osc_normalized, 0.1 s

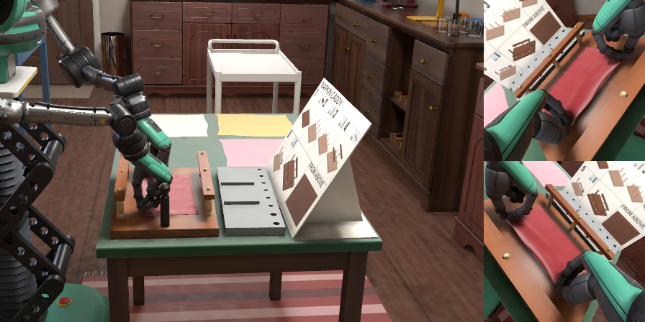R 347 -322 806, -23 2 -97, 92 34 -21, 0, tips 14 35 125, 21 45 119, 4 49 120, -10 38 59, -21 37 55. L 349 -126 804, -24 -2 -97, -92 34 21, 0, tips 11 -35 125, 20 -45 119, 4 -49 120, -10 -38 58, -21 -37 55. Base. Camera 385 -1682 1406, 12 93 -34, 99 -12 3

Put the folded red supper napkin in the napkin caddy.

[0.000, 0.000, 0.000, 0.000, 0.000, 0.000, 1.00, 0.000, 0.000, 0.000, 0.000, 0.000, 0.000, 0.000, 0.000, 0.000, 0.000, 0.000, 0.000, 0.000, 0.000, 0.000, 0.000, 0.000, 0.000, 0.000, 0.000, 0.000, 0.99, 0.000, 0.000, 0.000, 0.000, 0.000, 0.000, 0.000, 0.000, 0.000, 0.000, 0.000, 0.000, 0.000, 0.000, 0.000, 0.000, 0.000, 0.000]
